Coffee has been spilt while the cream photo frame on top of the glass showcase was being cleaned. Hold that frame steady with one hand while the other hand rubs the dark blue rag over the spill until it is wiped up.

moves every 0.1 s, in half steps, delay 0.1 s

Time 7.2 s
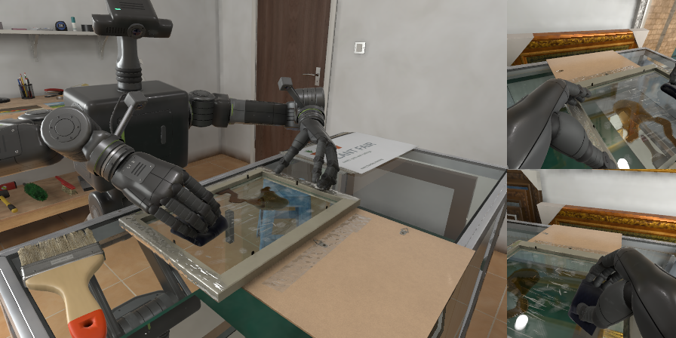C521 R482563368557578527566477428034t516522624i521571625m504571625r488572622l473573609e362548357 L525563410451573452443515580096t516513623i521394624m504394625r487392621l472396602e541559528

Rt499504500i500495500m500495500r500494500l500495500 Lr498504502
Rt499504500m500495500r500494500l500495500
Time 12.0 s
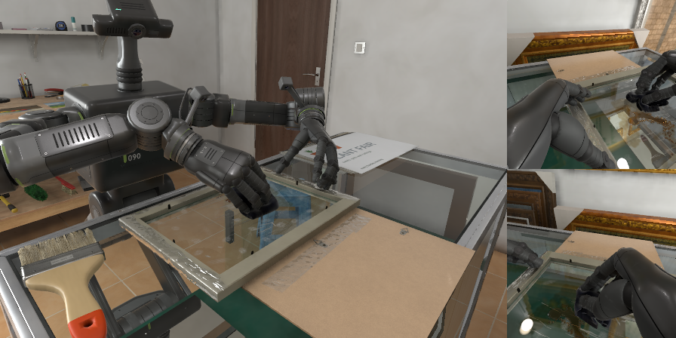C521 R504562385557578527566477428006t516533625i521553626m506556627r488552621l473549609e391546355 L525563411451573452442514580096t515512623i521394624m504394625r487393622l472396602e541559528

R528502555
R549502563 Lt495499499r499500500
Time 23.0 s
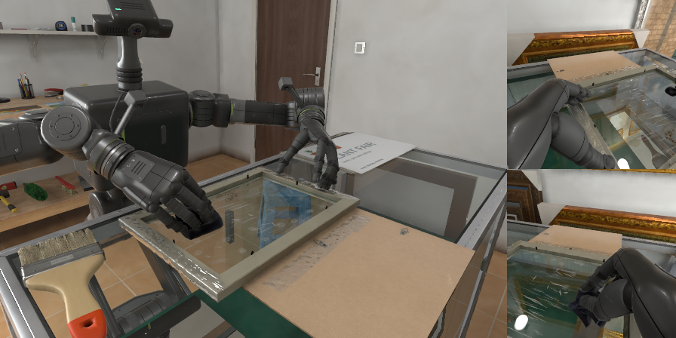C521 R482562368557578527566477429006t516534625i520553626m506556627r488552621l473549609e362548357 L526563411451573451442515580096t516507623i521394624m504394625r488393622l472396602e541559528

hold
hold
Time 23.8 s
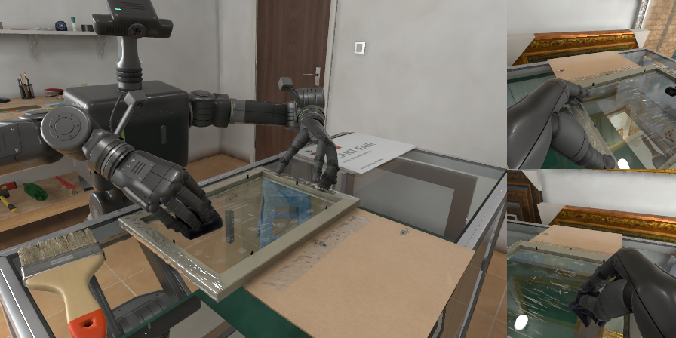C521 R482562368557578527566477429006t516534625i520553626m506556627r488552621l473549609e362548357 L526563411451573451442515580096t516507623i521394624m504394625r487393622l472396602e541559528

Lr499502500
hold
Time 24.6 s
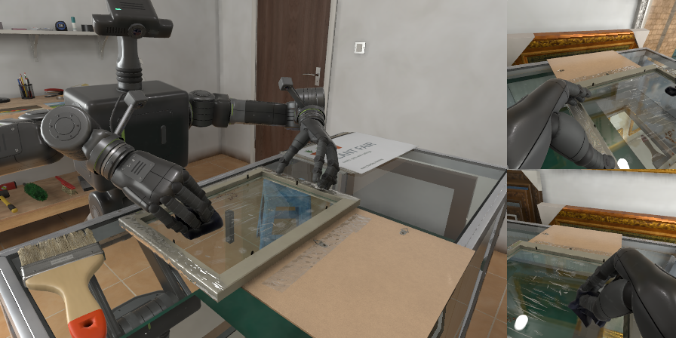C521 R482562368557578527566477429006t516534625i520553626m506556627r488552621l473549609e362548357 L526563411451573452442515580096t516508623i521394624m504394625r488393621l472396602e541559528

R506502546
R508502571 Lr499501501
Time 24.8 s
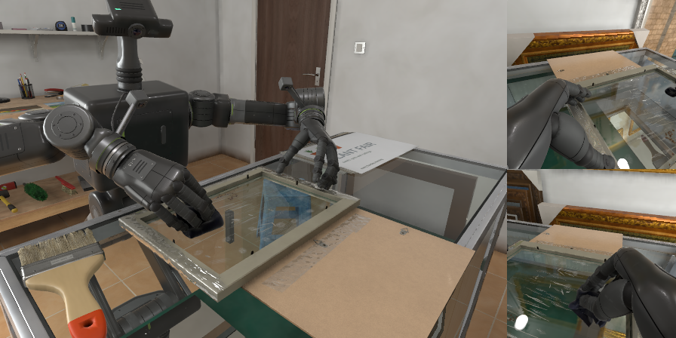C521 R482562371557578527566477428006t516534625i520553626m506556627r488552621l473549609e363548357 L526563411451573452442515580096t516508623i521394624m504394625r487393621l472396602e541559528

R510502585
R511502593
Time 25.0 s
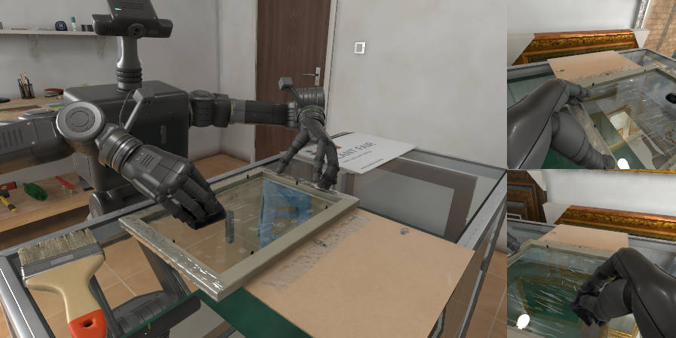C521 R483562378557578527566477428006t516534625i520553626m506556627r488552621l473549609e365548357 L526563411451573452442515580096t516508623i521394624m504394625r488393622l472396602e541559528

R513502593
R528502588e581488494
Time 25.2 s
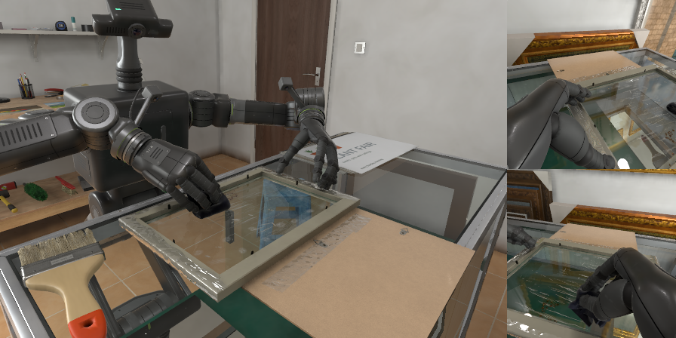C521 R484562387557578527566477428006t516534625i520553626m506556627r488552621l473549609e370547356 L526563411451573451442515580096t516508623i521394624m504394625r488393622l472396602e541559528

R545502580e594482496
R557502572e606486504
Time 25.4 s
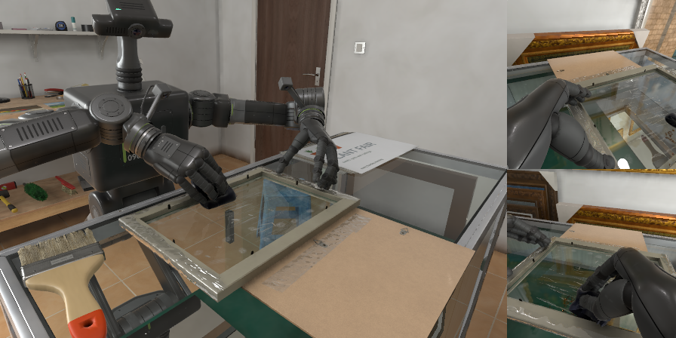C521 R487562395557578527566477428006t516534625i520553626m506556627r488552621l473549609e377546355 L526563411451573452442515580096t516507623i521394624m504394625r488393622l472396602e541559528

R559502568
R545502562
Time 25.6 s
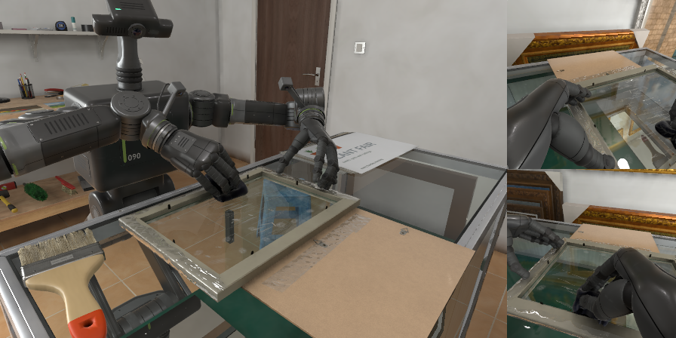C521 R491562400557578527566477429006t516534625i520553626m506556627r488552621l473549609e387545355 L526563411451573452442515580096t516508623i521394624m504394625r488393622l472396602e541559528

R526502552
R496502522
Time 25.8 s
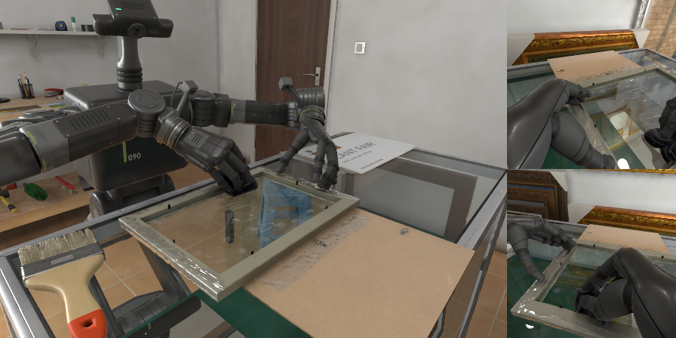C521 R496562406556578527566477429006t516534625i520553626m506556627r488552621l473549609e397544356 L526563411451573451442515580096t517508623i521394624m504394625r488393622l472396602e541559528

R468502491 Lr498501500
R447502462 Lt495499500
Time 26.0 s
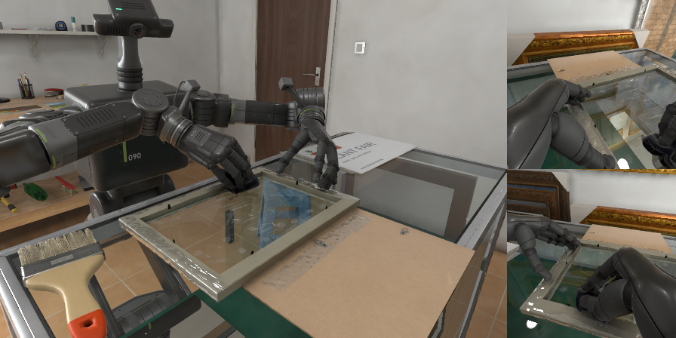C521 R497562409556578527566477429006t516534625i520553626m506556627r488553621l473549609e400544357 L526563411451573451442515580096t517508623i521394624m504394625r488393622l472396602e541559528

R439502447
R451502445 Lr497501500
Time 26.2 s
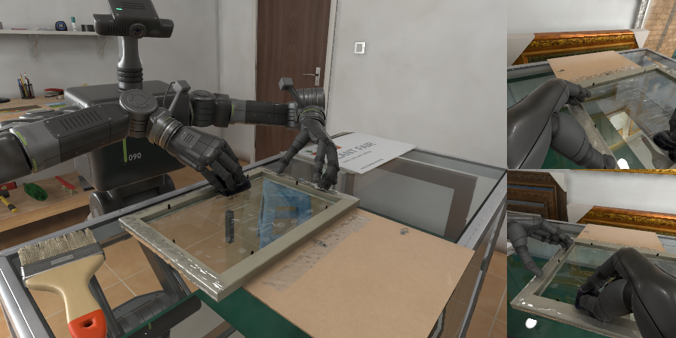C521 R491562405557578527566477428006t516534625i520553626m506556627r488553621l473549609e393544356 L526564411451572451442515580096t517508623i521394624m504394625r488393622l472396602e541559528

R471504456
R504504486
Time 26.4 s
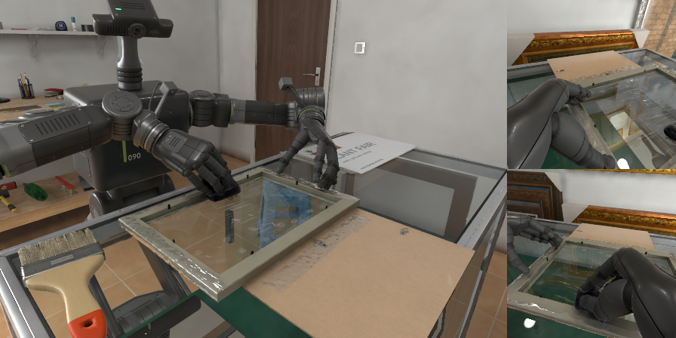C521 R487562399557578527566477429006t516534625i520553626m506556627r488553621l473549609e384546355 L526563411451573452442515580096t517508623i521394624m504394625r488393621l472396602e541559528

R530502516
R550502544e580490506
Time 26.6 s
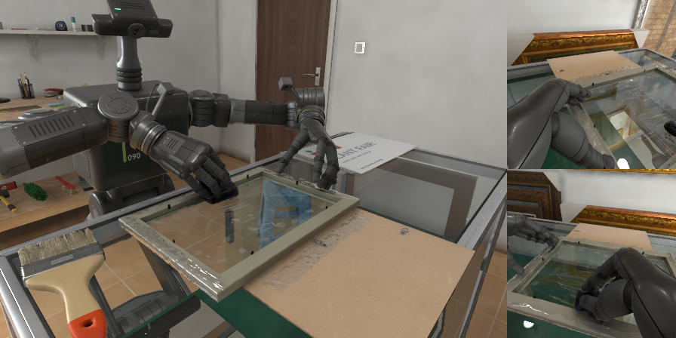C521 R488562399557578527566477429006t516534625i520553626m506556627r488552621l473549609e382546355 L525563411451573452442515580096t516507623i521394624m504394625r487393621l472396602e541559528

R558502561e596486511
R555502564
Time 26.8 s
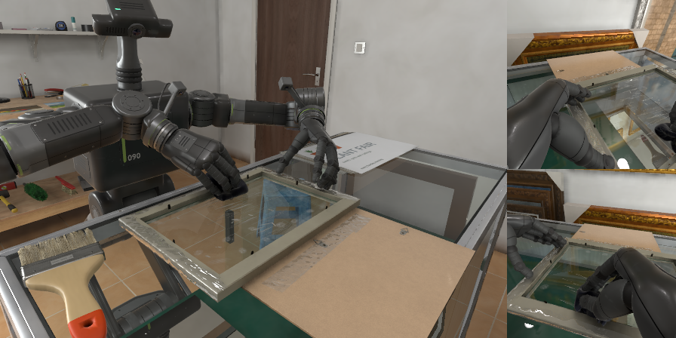C521 R493562403556578527566477429006t516534625i520553626m506556627r488552621l473549609e389545355 L525563411451573452442515580096t516508623i521394624m504394625r487393621l472396602e541559528

R542502559
R512502535 Lr499501501
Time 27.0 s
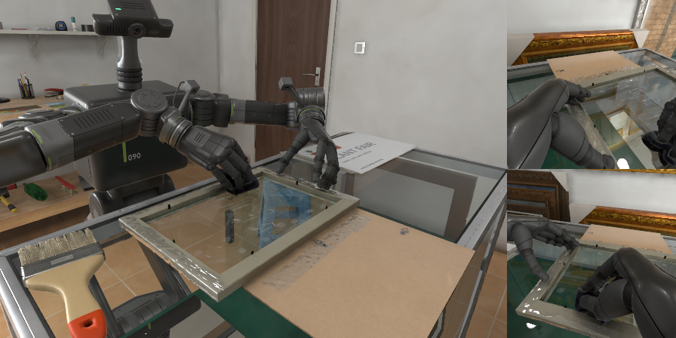C521 R498562409556578527566477429006t516534625i520553626m506556627r488552621l473549609e399544357 L525563411451573452442515580096t516508623i521394624m504394625r487393621l472396602e541559528

R483502508
R456502475
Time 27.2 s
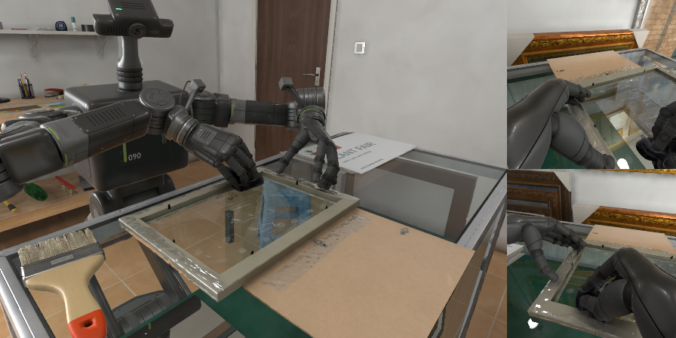C521 R500562412556578527566477428006t516534625i520553626m506556627r488553621l473549609e404543358 L526563411451573452442515580096t517508623i521394624m504394625r487393621l472396602e541559528

R442502450 Lr498501501
R433502437
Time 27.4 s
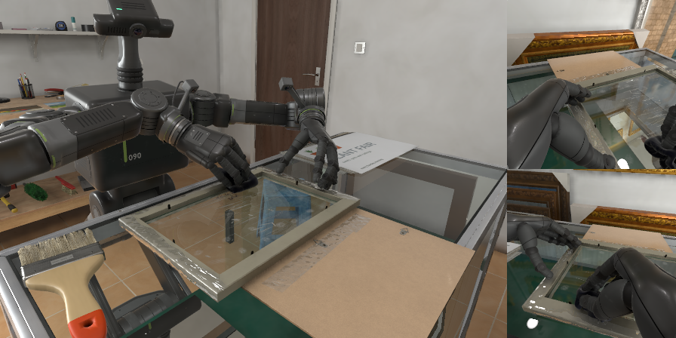C521 R496562410557578527566477429006t516534625i520553626m506556627r488553621l473549609e400544357 L526563411451572451442515580096t517508623i521394624m504394625r488393622l472396602e541559528

R433504434
R441504432
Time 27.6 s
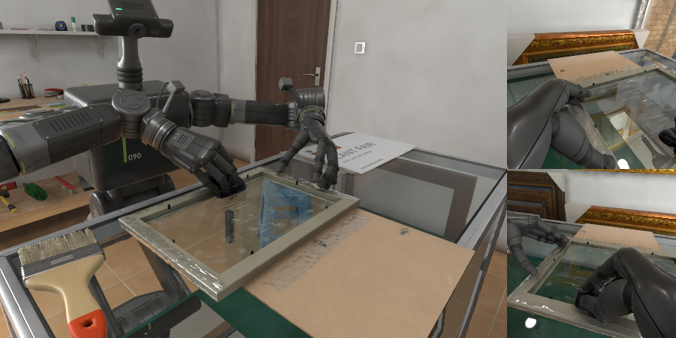C521 R489562402557578527566477429006t516534625i520553626m506556627r488553621l473549609e389545355 L526563411451573451442515580096t517508623i521394624m504394625r488393622l472396602e541559528

R453504430 Lr497501500
R472502421
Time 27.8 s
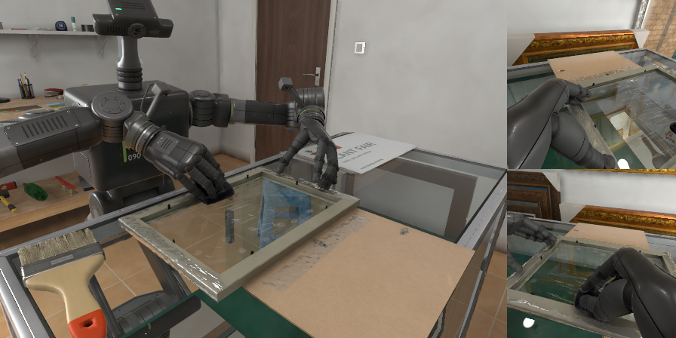C521 R483562396557578527566477429006t516534625i520553626m506556627r488553621l473549609e379546355 L526563411451573451442515580096t517508623i521394624m504394625r488393622l472396602e541559528

R491502412
R502502407e456502508
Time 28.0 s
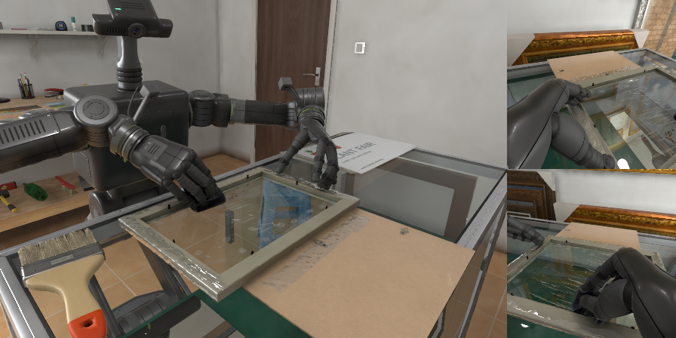C521 R481562390557578527566477429006t516534625i520553626m506556627r488552621l473549609e370548356 L525563411451573451442515580096t516507623i521394624m504394625r487393622l472396602e541559528

R503502408
R503502419
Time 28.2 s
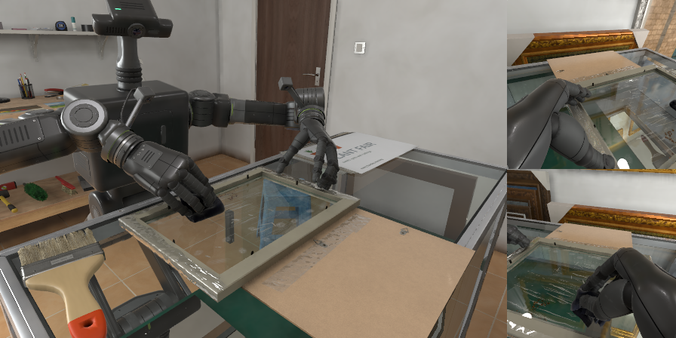C521 R481562379556578527566477429006t516534625i520553626m506556627r488552620l473549609e366548356 L525563411451573452442515580096t516507623i521394624m504394625r487393622l472396602e541559528

R502502434 Lr499502500
R501502459
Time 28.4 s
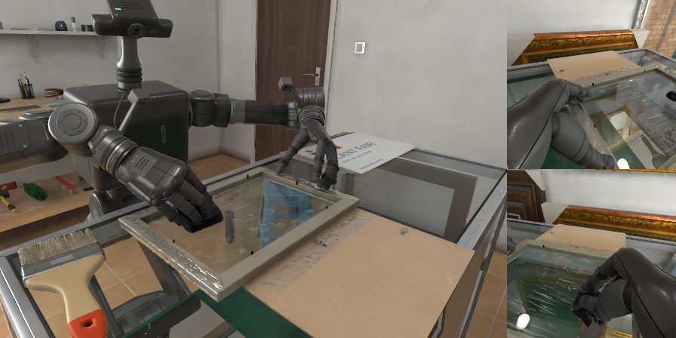C521 R481562373556578527566477429006t516534625i520553626m506556627r488552620l473549609e363548357 L525563411451573451442515580096t516507623i521394624m504394625r487393622l472396602e541559528

Lt496499500
hold
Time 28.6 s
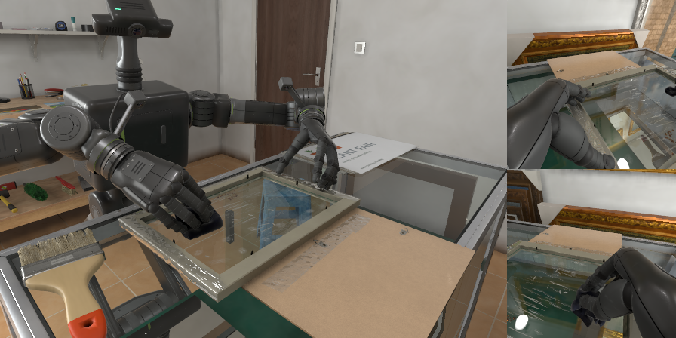C521 R481562368556578527566477429006t516534625i520553626m506556627r488552620l473549609e362548357 L525563411451573452442515580096t516508623i521394624m504394625r487393621l472396602e541559528

hold
hold
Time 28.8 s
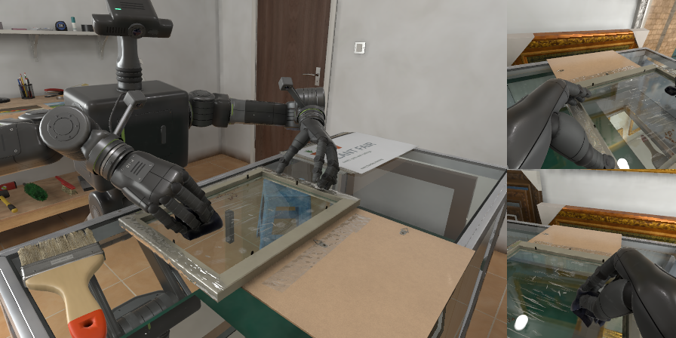C521 R481562368557578527566477429006t516534625i520553626m506556627r488552620l473549609e362548357 L525563411451573452442515580096t516508623i521394624m504394625r487393621l472396602e541559528

hold
hold
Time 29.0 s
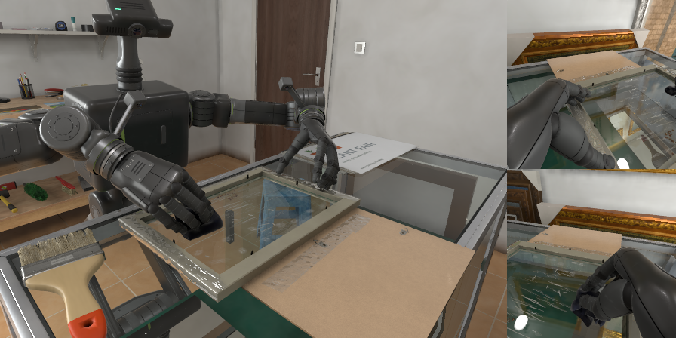C521 R481562368557578527566477429006t516534625i520553626m506556627r488552620l473549609e362548357 L525563411451573452442515580096t516508623i521394624m504394625r487393621l472396602e541559528

hold
Lr499502501
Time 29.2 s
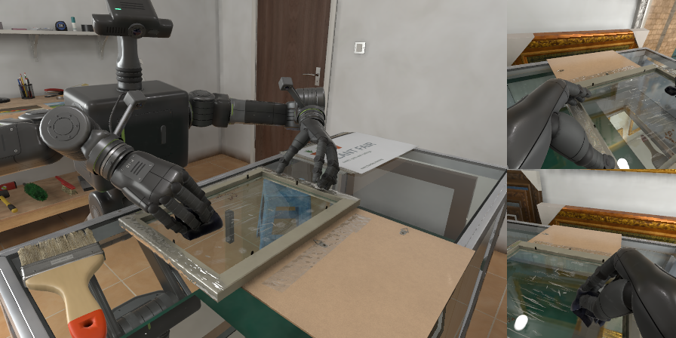C521 R481562368557578527566477429006t516534625i520553626m506556627r488552620l473549609e362548357 L525563411451573452442515580096t516508623i521394624m504394625r487393621l472396602e541559528

hold
hold
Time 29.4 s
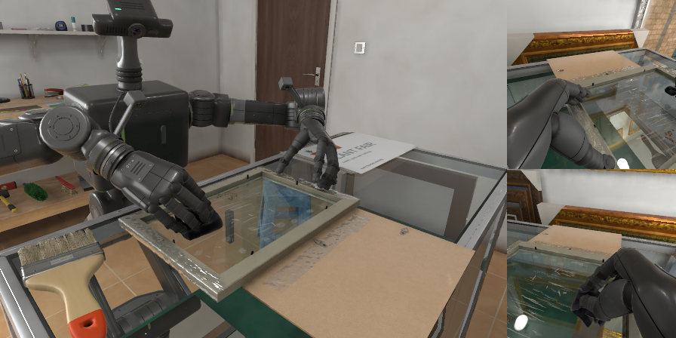C521 R481562368557578527566477429006t516534625i520553626m506556627r488552620l473549609e362548357 L525563411451573452442515580096t516507623i521394624m504394625r487393621l472396602e541559528

hold
hold
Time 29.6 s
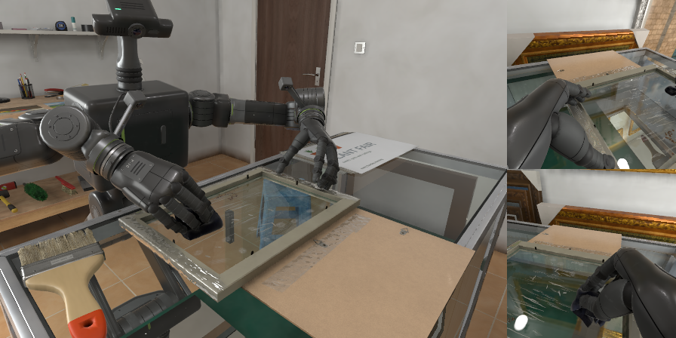C521 R481562368557578527566477429006t516534625i520553626m506556627r488552620l473549609e362548357 L525563411451573452442515580096t516507623i521394624m504394625r487393621l472396602e541559528

hold
hold
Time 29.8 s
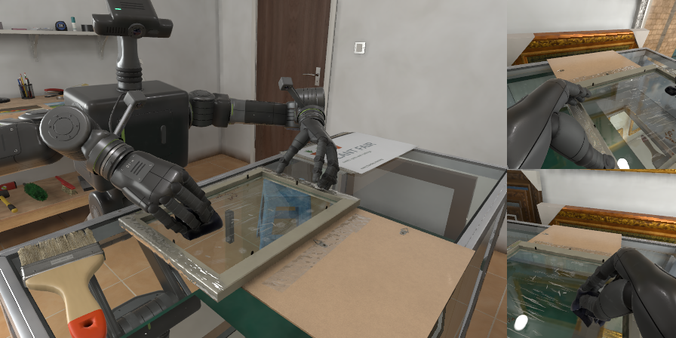C521 R481562368557578527566477429006t516534625i520553626m506556627r488552620l473549609e362548357 L525563411451573452442515580096t516507623i521394624m504394625r487393621l472396602e541559528

R501504499
hold
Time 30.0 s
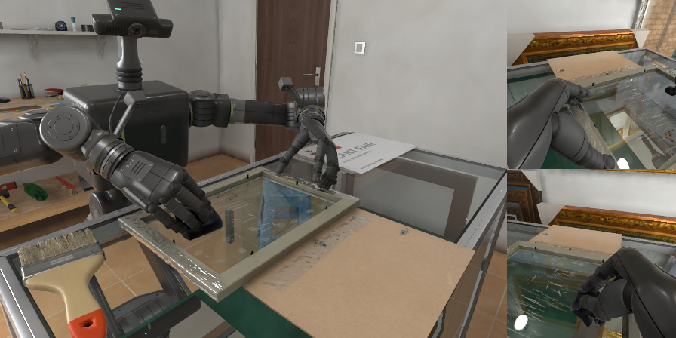C521 R481562368557578527566477429006t516534625i520553626m506556627r488552620l473549609e362548357 L525563411451573452442515580096t516507623i521394624m504394625r487393621l472396602e541559528

hold
hold
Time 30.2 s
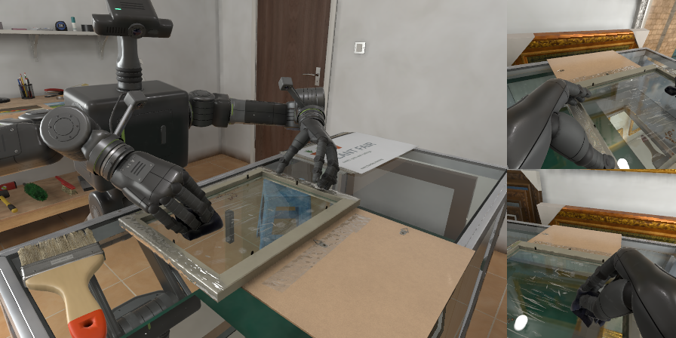C521 R482562368557578527566477429006t516534625i520553626m506556627r488552620l473549609e362548357 L525563411451573452442515580096t516507623i521394624m504394625r487393621l472396602e541559528

hold
hold
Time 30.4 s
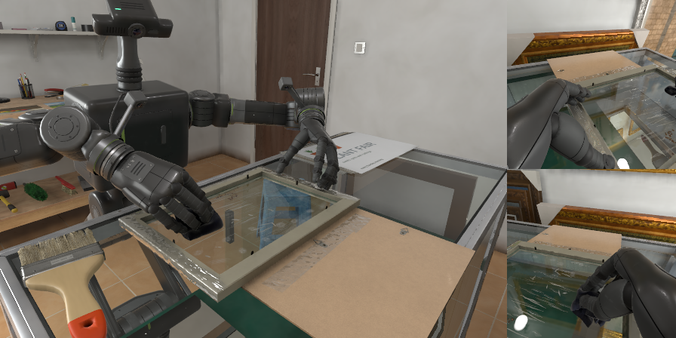C521 R482562368557578527566477429006t516534625i520553626m506556627r488552620l473549609e362548357 L525563411451573452442515580096t516507623i521394624m504394625r487393621l472396602e541559528

Lr499503501
hold
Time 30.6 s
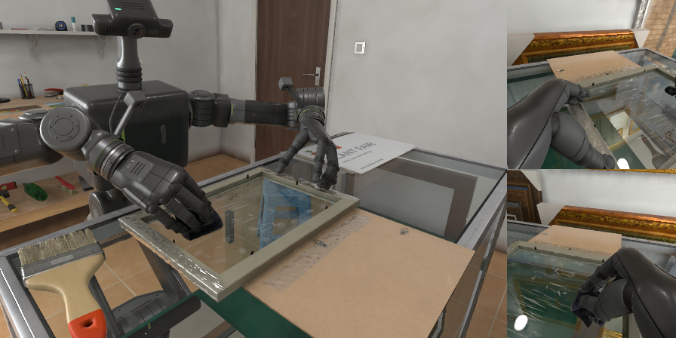C521 R482562368557578527566477429006t516534625i520553626m506556627r488552620l473549609e362548357 L525563411451573452442515580096t516507623i521394624m504394625r487393621l472396602e541559528

hold
hold
